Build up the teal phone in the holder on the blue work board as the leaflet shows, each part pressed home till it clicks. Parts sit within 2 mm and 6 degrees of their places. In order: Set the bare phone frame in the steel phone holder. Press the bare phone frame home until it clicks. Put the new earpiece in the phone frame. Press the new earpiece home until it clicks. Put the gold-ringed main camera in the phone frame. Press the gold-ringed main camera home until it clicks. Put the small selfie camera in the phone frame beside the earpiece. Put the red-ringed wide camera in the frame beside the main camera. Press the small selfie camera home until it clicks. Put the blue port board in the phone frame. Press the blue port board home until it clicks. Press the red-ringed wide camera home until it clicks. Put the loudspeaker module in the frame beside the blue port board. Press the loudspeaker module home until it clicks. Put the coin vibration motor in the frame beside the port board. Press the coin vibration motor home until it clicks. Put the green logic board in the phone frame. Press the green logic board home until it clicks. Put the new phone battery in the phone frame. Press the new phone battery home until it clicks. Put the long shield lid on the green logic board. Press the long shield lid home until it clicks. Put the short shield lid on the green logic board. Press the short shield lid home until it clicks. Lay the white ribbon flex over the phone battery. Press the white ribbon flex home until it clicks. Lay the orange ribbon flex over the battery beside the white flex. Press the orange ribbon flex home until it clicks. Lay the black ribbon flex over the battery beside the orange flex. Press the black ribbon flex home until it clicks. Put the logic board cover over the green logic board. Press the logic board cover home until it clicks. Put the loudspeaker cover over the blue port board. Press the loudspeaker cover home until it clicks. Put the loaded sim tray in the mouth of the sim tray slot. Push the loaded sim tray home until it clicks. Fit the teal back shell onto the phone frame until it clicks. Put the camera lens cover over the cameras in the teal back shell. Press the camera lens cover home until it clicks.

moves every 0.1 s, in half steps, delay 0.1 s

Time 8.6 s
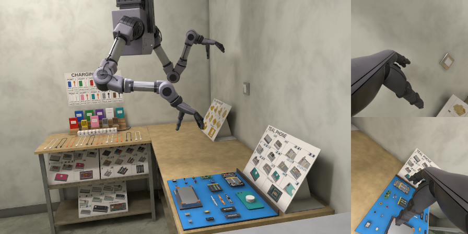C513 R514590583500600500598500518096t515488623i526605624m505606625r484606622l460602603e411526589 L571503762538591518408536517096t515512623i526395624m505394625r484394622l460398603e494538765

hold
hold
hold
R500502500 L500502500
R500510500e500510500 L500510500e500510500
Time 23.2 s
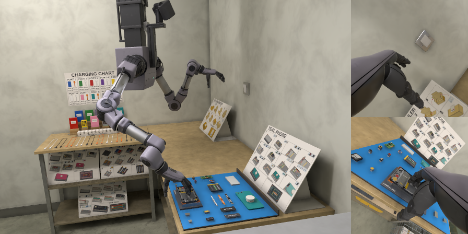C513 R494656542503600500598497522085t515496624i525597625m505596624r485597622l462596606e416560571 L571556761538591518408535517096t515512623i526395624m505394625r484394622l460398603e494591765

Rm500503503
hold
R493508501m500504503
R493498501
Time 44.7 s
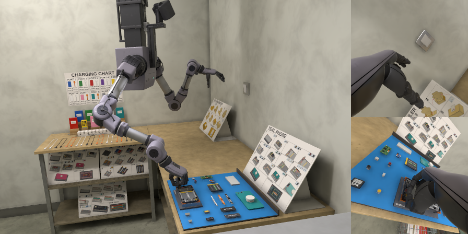C513 R499657556500600500600500497000t515539608i521550610m505543571r489540563l473538557e408569581 L571556762538591518408535517096t515512623i526395624m505394625r484394622l460398603e494591765

R497514501t500501500
R495516502i500499500
hold
hold
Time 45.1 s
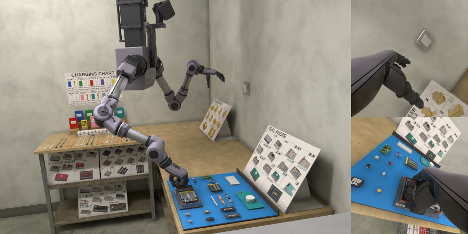C513 R499657556501600500600499497000t515539607i521549608m505543571r489540563l473538557e408570582 L571556761538591518408535517096t515512623i526395624m505394625r484394622l460398603e494591765

R494506504
R494496504
R496484509t500499501i500502501m500500501r500500501l500500501
R501474518t501496500i501507500m500500502r500500502l500500502
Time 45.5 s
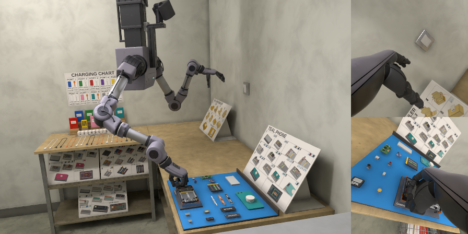C513 R498657557500600500600500497000t515539608i521550610m505543571r489540563l473538557e407568581 L571556762538591518408535517096t515512623i526395624m505394625r484394622l460398603e494591765

R508470533500498500500t501494500i501509500m500500503r500500503l500500502
R511476552t500495500i501508500
R515484571500496500500l500500501
R517492585
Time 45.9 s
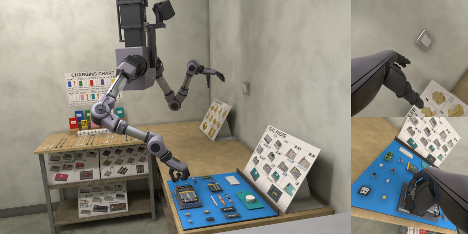C513 R500651565500600500600500498003t516534608i522559609m505543574r489540566l473538559e404569583 L571556761538591518408535517096t515512623i526395624m505394625r484394622l460398603e494591765

R519502587501496498500
R518510583
R515520564500498500500
R511524548502498501500
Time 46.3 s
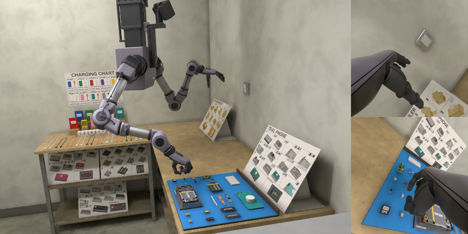C513 R504652583501600500600499501004t515533608i522560609m505543574r489540566l473538560e404581599 L571556762538591518408535517096t515512623i526395624m505394625r484394622l460398603e494591765

R506522528502498501500
R502516512
R501510503
R500508500
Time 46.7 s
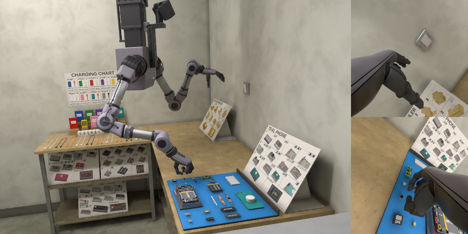C513 R505656588500600500600500502004t515533608i522560609m505543574r489540566l473538560e405585604 L571556762538591518408535517096t515512623i526395624m505394625r484394622l460398603e494591765

hold
hold
hold
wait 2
R498512504
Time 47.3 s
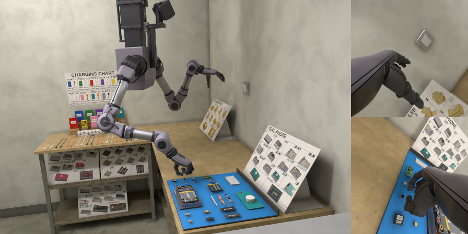C513 R505657588500600500600500502004t515533608i522560609m505543574r489540566l473538560e405585605 L571556762538591518408535517096t515512623i526395624m505394625r484394622l460398603e494591765

R500524506
R500526506
R501522503
R500516500
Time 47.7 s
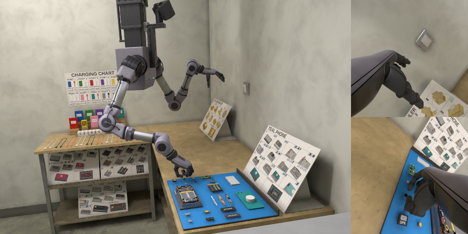C513 R505661589500600501600500502004t515533608i522560609m505543574r489540566l473538560e407587608 L571556762538591518408535517096t515512623i526395624m505394625r484394622l460398603e494591765

R500510500
hold
hold
Rt500503500i500498500
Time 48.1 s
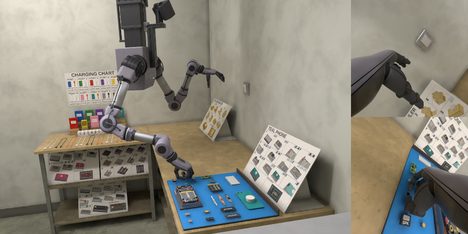C513 R505663589500600501600500502004t515533608i522560609m505543574r489540566l473538560e407588608 L571556762538591518408535517096t515512623i526395624m505394625r484394622l460398603e494591765

Rt500506500i499495500
hold
Rt500504500i499495500
Rt500498500i500499500
Rt501501498i500498498m500500499r500500499l500500499
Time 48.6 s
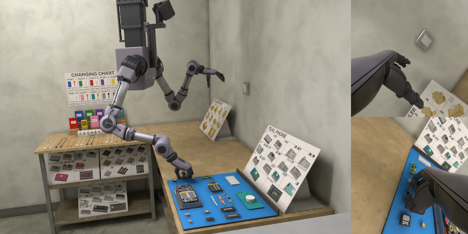C513 R505663589500600500600500502000t515537609i522556610m505543574r489540566l473538560e407588608 L571556762538591518408535517096t515512623i526395624m505394625r484394622l460398603e494591765

R500500500m500500497r500500497l500500498
R500492500i500497499l500500497
R501484498t500502500m500500497r500500497
R501474492m500500497r500501498l500500498
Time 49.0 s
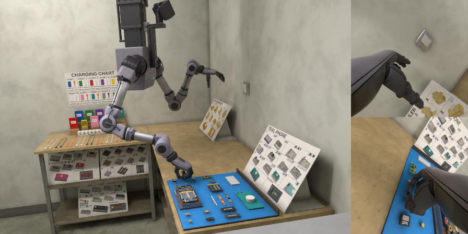C513 R505661589500600500600500502000t515537608i522555610m505543571r489540563l473538557e407587608 L571556762538591518408535517096t515512623i526395624m505394625r484394622l460398603e494591765

R503466486r500501498l500501498
R506460470498498499500
R510458454
R513464432500498500500
